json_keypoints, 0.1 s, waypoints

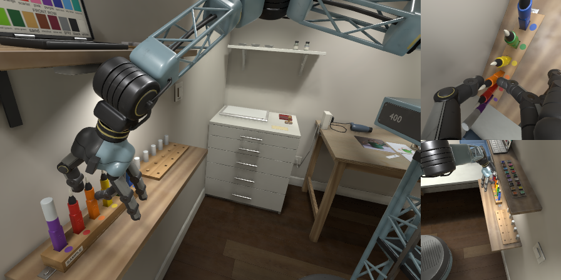R 902 42 116, 44 -13 -89, -90 -5 -43, 26, tips 0 -27 175, 30 118 162, 0 23 178, -30 118 162. Base. Camera 643 451 443, -3 -91 -41, -100 0 7
{"arm": {"points": [849.2, 57.4, 222.6, 922.3, 43.2, 125.7, 880.9, 40.8, 105.7], "thumb": [0.0, -26.7, 175.5], "index": [30.3, 118.1, 162.1], "middle": [0.0, 22.6, 177.5], "ring": [-30.3, 118.4, 162.0]}, "base": [0.0, 0.0, 0.000]}

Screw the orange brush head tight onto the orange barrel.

{"arm": {"points": [849.7, 57.3, 223.8, 918.4, 49.2, 123.9, 886.3, 34.7, 110.1], "thumb": [0.0, -22.7, 175.5], "index": [30.3, 124.4, 157.2], "middle": [0.0, 18.4, 177.5], "ring": [-30.3, 124.6, 157.3]}, "base": [0.1, 0.0, 0.001]}
